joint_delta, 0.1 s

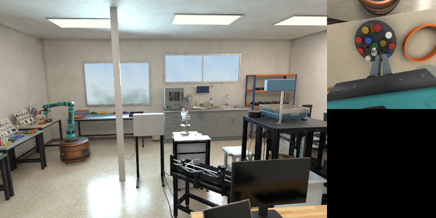R joints 21 -11 110 0 80 -12, 513 -175 110, 0 -1 -100, 16 99 -1, 7. Base. Camera -509 4426 897, -33 -93 -16, -94 33 -1

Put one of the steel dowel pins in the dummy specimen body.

R499499506502495501493 B500500500
